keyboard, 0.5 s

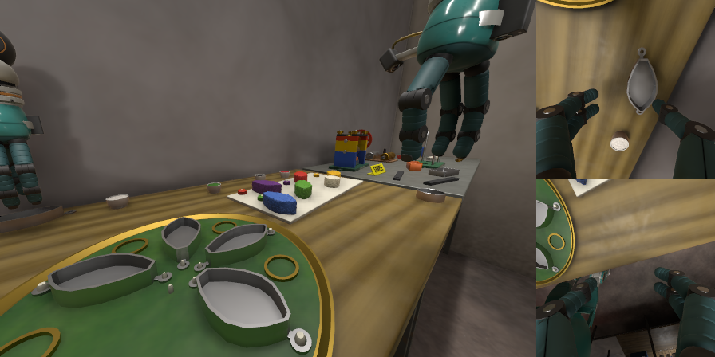R 203 12 223, 0 100 1, 89 0 45, 79, tips 0 -49 146, 12 48 147, -12 48 147. L -439 98 306, 0 100 -1, -79 1 61, 74, tips 0 46 145, 12 -45 147, -12 -45 147. Base. Camera 166, 0 23 97, 100 0 0

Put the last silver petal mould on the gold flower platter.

L> a21 f15 w11 q4
